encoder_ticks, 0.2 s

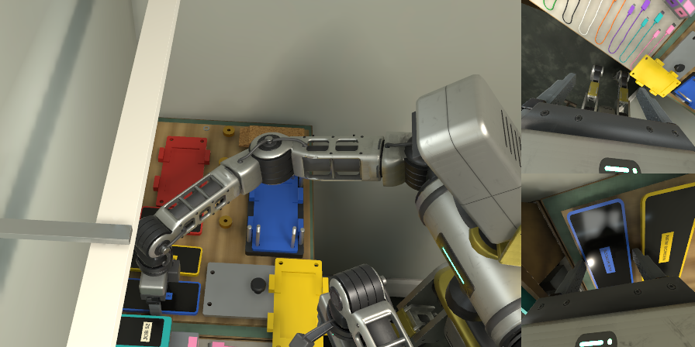R joints 76 31 -78 57 -102 88 -134, 576 -255 848, 0 -1 -100, -35 -94 1, 84. L joints 109 30 -81 111 -67 101 -95, 346 74 1076, 0 0 -100, 0 -100 0, 110. Torso joints 379. Base. Camera 655 486 2103, -23 -60 -76, -95 31 4
2916,2403,1158,2701,882,3048,524,84,3292,2388,1125,3312,1282,3192,963,110,379,0,0,2048

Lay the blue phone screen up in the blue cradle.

2916,2403,1158,2701,882,3049,524,44,3292,2388,1125,3312,1282,3192,963,110,379,0,0,2048
